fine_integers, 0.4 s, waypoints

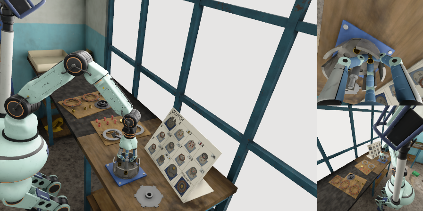R 368 -360 50, -1 0 -100, 100 0 -1, 13, tips 0 -14 146, 13 7 145, -13 8 146. Base. Camera -160 -1184 922, 56 68 -48, 81 -57 15
36788,-35953,4974,-22108,-22188,96,1283,0,-1368,14599,1256,737,14544,-1283,775,14585,0,0,0

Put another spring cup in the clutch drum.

36732,-35944,3705,-22122,-22196,90,0,0,-702,14286,393,228,14117,-476,266,14178,-16,-18,-1
